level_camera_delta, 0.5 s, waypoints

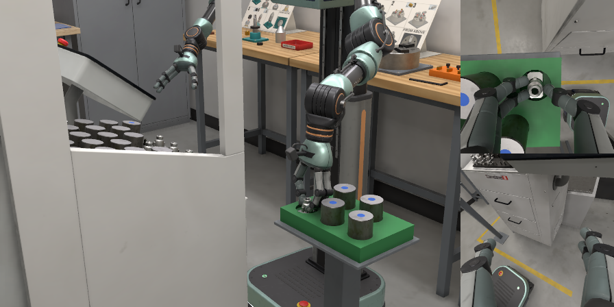R -204 528 2128, -28 57 -77, -90 12 42, 126, tips 0 -75 146, 12 74 147, -12 74 147. L 159 593 1279, -16 98 -11, -51 1 86, 21, tips 0 18 144, 12 -21 146, -12 -18 145. Base. Camera 620, -1 35 94, 100 3 0

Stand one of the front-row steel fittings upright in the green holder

R500500500 L500491500500500500512t500508502i500498500m500489502 B500500500
